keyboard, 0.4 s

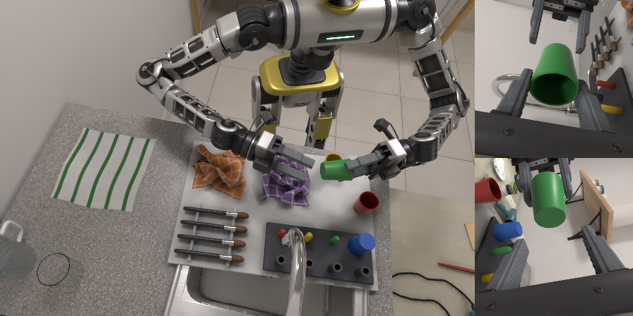R 176 642 304, 90 0 -44, 0 -100 0, 65. L 273 642 302, -95 1 -32, 1 100 -1, 51. Base. Camera 1011, 3 89 46, 100 -3 0

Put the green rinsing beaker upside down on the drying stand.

R> d33 w2 L> r1 x2
